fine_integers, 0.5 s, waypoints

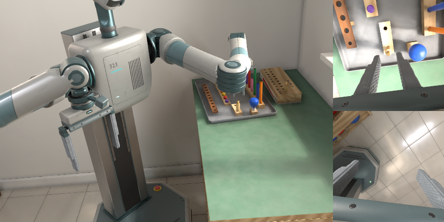R 413 -345 287, 0 0 -100, 0 -100 0, 128. L 316 480 121, 0 1 -100, 64 77 0, 36. Base. Camera 1170 -686 833, -68 56 -48, 68 72 -12
41278,-34509,28726,31414,-10,-34,12800,31572,47997,12063,-10661,-29511,-73,3560,0,0,0

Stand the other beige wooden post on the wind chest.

41258,-34507,28731,31406,-11,-15,12800,31536,48014,4581,-10651,-29511,-47,3560,1,-2,-3
